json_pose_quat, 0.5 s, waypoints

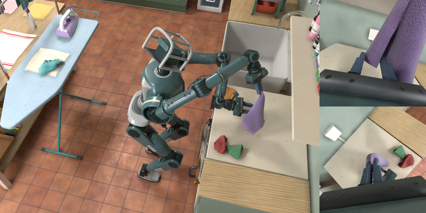R 572 -50 1188, 43 -32 -84, -60 -80 0, 4. L 588 -27 1004, 100 5 -7, 5 -100 1, 40. Base. Camera 309 -1239 2458, -14 60 -79, 97 24 0
{"right": {"position": [0.572, -0.050, 1.188], "rotation": [0.090, 0.912, -0.301, 0.265], "gripper": 0.004}, "left": {"position": [0.588, -0.027, 1.004], "rotation": [0.015, -0.732, -0.020, -0.681], "gripper": 0.040}, "base": [0.000, 0.000, 0.000]}

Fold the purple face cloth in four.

{"right": {"rotation": [0.090, 0.911, -0.303, 0.265], "gripper": 0.000}, "left": {"position": [0.592, -0.026, 1.005]}}
